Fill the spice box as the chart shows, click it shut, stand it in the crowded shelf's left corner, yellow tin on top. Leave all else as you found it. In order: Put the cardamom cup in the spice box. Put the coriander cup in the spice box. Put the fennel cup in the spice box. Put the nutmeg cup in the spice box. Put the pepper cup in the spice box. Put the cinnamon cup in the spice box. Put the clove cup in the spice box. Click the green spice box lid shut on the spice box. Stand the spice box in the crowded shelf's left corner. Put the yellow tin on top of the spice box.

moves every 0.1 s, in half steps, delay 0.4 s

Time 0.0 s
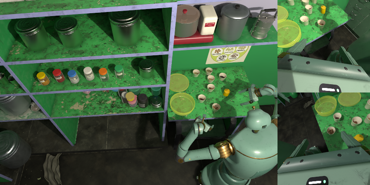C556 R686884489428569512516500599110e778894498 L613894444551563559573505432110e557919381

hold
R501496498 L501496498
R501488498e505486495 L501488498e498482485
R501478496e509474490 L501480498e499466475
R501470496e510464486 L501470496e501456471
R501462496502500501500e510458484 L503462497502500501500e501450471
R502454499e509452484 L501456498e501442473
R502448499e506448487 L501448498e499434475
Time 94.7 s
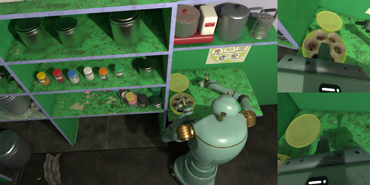C556 R622933578462560570588501547000e701900495 L574919508492557582600500509000e532931428

R503484507497524497500
R502490505497516499500
hold
R500498500
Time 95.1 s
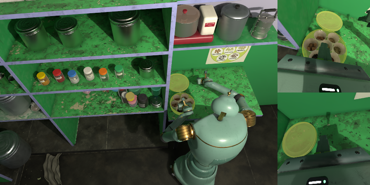C556 R623928580482563575597501523000e693900497 L574919508492557582600500509000e532931428

hold
hold
B500500499
B500497492
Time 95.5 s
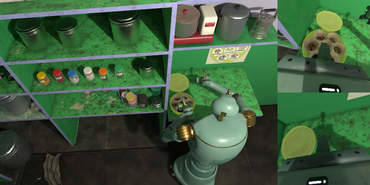C556 R623926581490565576599501513000e688899498 L574919508492557582600500509000e532931428

B500493478
B500488463
R504500500500500500500 B501483450
B501479439
B500477431
B499476428
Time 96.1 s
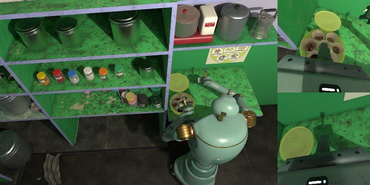C556 R629926581492565576600500510000e692899497 L578919509495557582600500506000e534931430

B500475427
R500498497 B500477432
B500480440
B500483449
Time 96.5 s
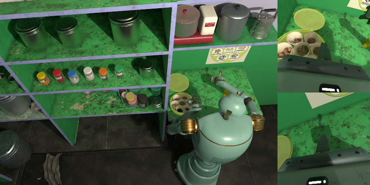C556 R668926580505565576600500493000e714899485 L605919517509557581599500489000e548931447

B500488464
B500493480
hold
hold
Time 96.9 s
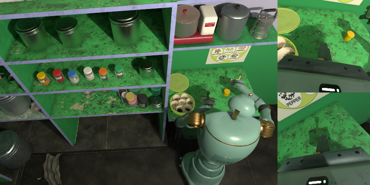C556 R711926568520565573596500473000e738899467 L638919520525557578595500470000e567931462

hold
hold
hold
hold
